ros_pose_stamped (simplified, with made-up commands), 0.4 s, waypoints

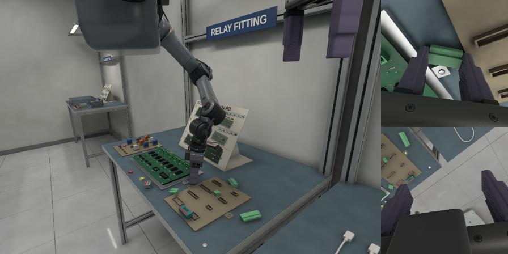R 329 -360 462, 0 0 -100, 0 -100 0, 94. L 182 55 19, -16 1 -99, -14 -99 1, 42. Base. Camera 94 -671 443, 11 95 -28, 99 -13 -4
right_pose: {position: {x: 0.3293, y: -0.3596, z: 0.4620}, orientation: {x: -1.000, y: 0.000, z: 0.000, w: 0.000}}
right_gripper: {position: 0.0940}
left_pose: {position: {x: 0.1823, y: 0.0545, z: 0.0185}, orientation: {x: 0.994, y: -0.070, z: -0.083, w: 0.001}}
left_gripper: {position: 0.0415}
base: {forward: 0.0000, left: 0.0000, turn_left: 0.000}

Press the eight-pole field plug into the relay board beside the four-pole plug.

left_pose: {position: {x: 0.2069, y: 0.0536, z: 0.0490}, orientation: {x: 0.996, y: -0.061, z: -0.072, w: 0.001}}
left_gripper: {position: 0.0316}
